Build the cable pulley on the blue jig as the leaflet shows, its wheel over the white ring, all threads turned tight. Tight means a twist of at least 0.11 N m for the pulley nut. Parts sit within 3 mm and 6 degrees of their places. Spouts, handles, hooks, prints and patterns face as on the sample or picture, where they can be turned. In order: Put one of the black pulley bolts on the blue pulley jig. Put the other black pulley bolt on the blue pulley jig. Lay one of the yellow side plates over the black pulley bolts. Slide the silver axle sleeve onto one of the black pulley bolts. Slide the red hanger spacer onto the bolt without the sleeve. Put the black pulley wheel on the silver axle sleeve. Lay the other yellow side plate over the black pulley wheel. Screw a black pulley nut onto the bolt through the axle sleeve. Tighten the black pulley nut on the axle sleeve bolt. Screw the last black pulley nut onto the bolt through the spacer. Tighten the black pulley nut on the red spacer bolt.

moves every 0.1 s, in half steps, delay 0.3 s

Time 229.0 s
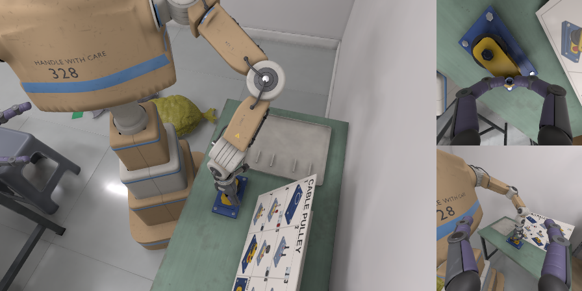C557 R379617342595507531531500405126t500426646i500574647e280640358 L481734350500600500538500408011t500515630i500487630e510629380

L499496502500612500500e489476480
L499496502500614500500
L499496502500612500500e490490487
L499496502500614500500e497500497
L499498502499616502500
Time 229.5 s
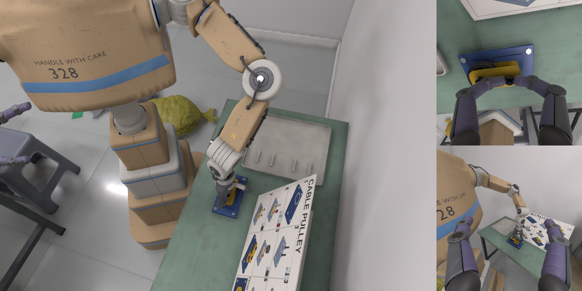C557 R379617342595507531531500405126t500426646i500574647e280640358 L481734350500600500442500419011t500515630i500487630e508624376

L499498502499614502500
L499496502500606500500t500497499i500506497
L499496502500572500500t500499499i500502499
L499496502500530500500t500501500i500499500
L501496503500466500500t500503500i500497500
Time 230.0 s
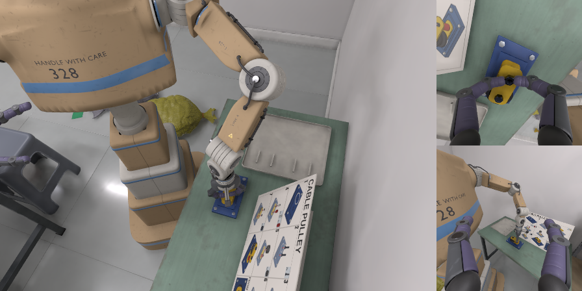C557 R379617342595507531531500405126t500426646i500574647e281640358 L481734350500600500400500507011t500515630i500487630e507621374

L501498503500416500500t500504500i500496500
L501498503500390500500
L501498503500386500500
L501498503500386500500
L501498503501386498500i500499500
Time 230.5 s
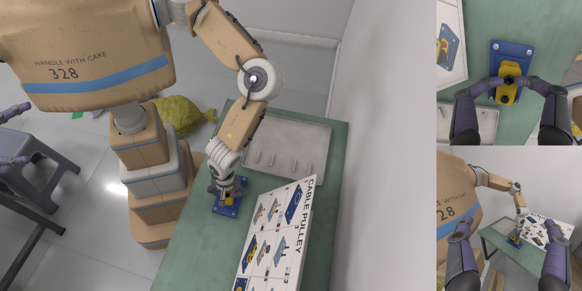C557 R379617342595507531531500405126t500426646i500574647e281640358 L480734350500600500400500492019t500518630i500483631e508623375

L501498503501386498500
L499498502500386500500
L499498502500388500500
L499498502500386500500
L499498502500386500500
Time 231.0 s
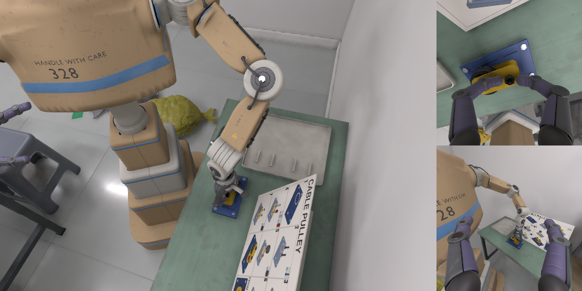C557 R379617342595507531531500405126t500426646i500574647e281640358 L481734350500600500455500411022t500520630i500481631e510629380

L499498502500386500500
L501496503501386498500
L501496503501388498500
L499498502500386500500
L499498502498384499500e498514510
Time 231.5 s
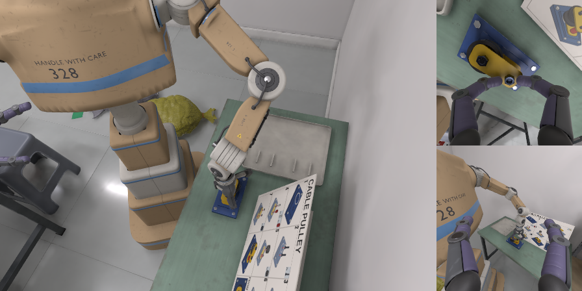C557 R379617342595507531531500405126t500426646i500574647e281640358 L480734350499600500553501415022t500520630i500481631e511634383

L501498503498384499500
L499498502500386500500
L499498502500384500500
L499498502500388500500
L501498503500386500500
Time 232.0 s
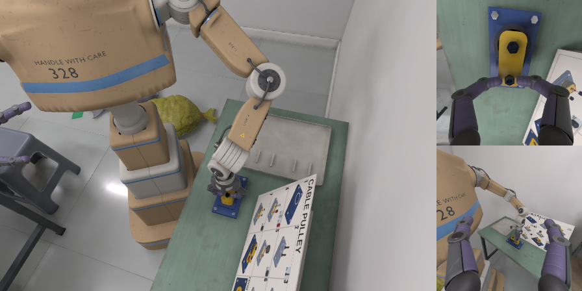C557 R379617342595507531531500405126t500426646i500574647e281640358 L481734350500600500600500502022t500520630i500481631e511639387

L499498502500388500500
L499498502500388500500
L499498502500384500500t500495500i500505500e494512504
L499496502500388500500e496504499
L499496502500396500500t500495500i500505500
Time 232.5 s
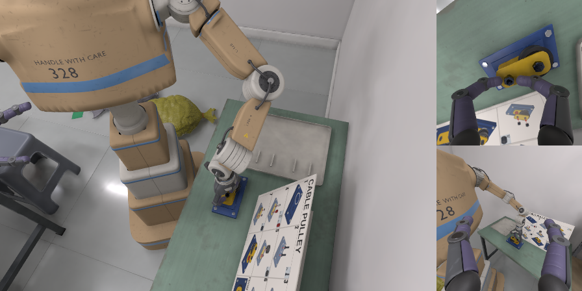C557 R379617342595507531531500405126t500426646i500574647e281640358 L481734350500600500551500586022t500520630i500481631e509644390

L499496502500432500500t500501500i500501499e496500499
L500498504500472500500t500500499i500504498
Lt500498498i500506496
Lt500496497i500508496
L501498503498508499500t500497498
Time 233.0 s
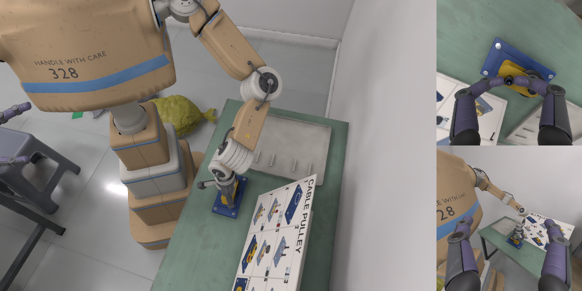C557 R379617342595507531531500405126t500426646i500574647e281639358 L480734350500600500472500596015t500516630i500485631e509644390

L501498503498546499500t500496498i500508497
L501496503500588500500
L501496503500610500500
L501498503500612500500
L501498503500614500500
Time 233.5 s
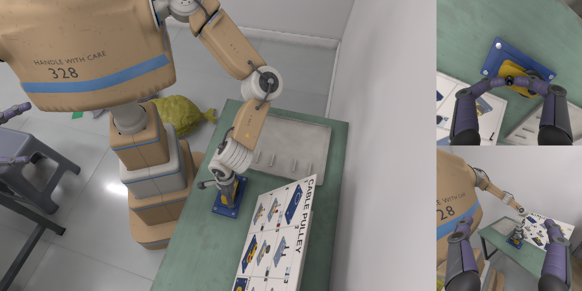C557 R379617342595507531531500405126t500426646i500574647e280639358 L481734350500600499493501600011t500515629i500487630e509643390

L501496503500612500500
L501498503500614500500e503478482
L500498500500612500500
L500496500500612500500
L499496502500614500500
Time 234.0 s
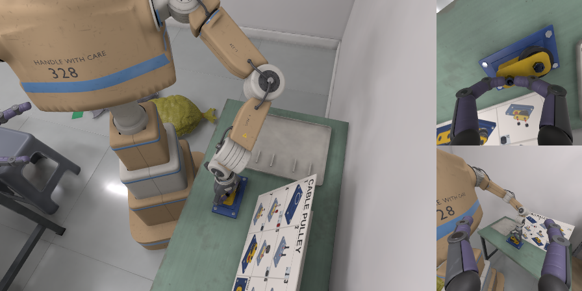C557 R379617342595507531531500405126t500426646i500574647e280640358 L481734350500600500581500559011t500515629i500487630e511639387

L501498503499612502500
L499498502499612502500
L499496502500612500500
L500496500500614500500
L500498500500612500500e493476480
